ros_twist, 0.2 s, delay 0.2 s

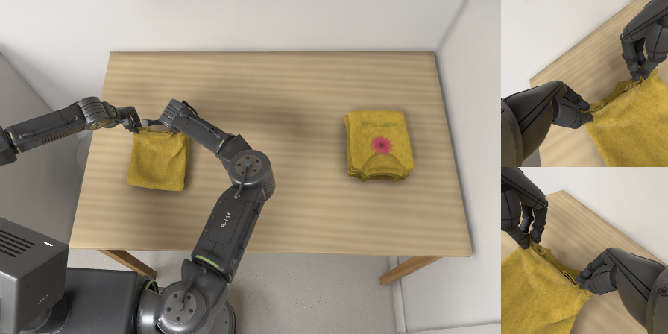R 610 -50 883, -21 19 -96, 98 7 -20, 0, tips 7 39 104, 18 41 105, 3 53 105, -10 46 101, -23 42 92. L 609 66 884, -21 -19 -96, -98 7 20, 0, tips 13 -36 104, 19 -47 107, 3 -50 104, -9 -40 100, -23 -43 91. Base. Camera 28 -361 1952, 40 6 -91, 6 -100 -4

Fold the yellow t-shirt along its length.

right_twist: {linear: {x: 0.030, y: -0.001, z: -0.049}, angular: {x: -0.01, y: 0.18, z: -0.02}}
right_gripper: {position: 0.000}
right_thumb: {thumb_x: 0.000, thumb_y: 0.000, thumb_z: 0.000}
right_index: {index_x: 0.000, index_y: 0.000, index_z: 0.000}
right_middle: {middle_x: 0.000, middle_y: 0.000, middle_z: 0.000}
right_ring: {ring_x: 0.000, ring_y: 0.000, ring_z: 0.000}
right_little: {little_x: 0.000, little_y: 0.000, little_z: 0.000}
left_twist: {linear: {x: 0.031, y: 0.001, z: -0.050}, angular: {x: 0.01, y: 0.17, z: 0.02}}
left_gripper: {position: 0.000}
left_thumb: {thumb_x: 0.000, thumb_y: 0.000, thumb_z: 0.000}
left_index: {index_x: 0.000, index_y: 0.000, index_z: 0.000}
left_middle: {middle_x: 0.000, middle_y: 0.000, middle_z: 0.000}
left_ring: {ring_x: 0.000, ring_y: 0.000, ring_z: 0.000}
left_little: {little_x: 0.000, little_y: 0.000, little_z: 0.000}
cmd_vel: {linear: {x: 0.000, y: 0.000}, angular: {z: 0.00}}
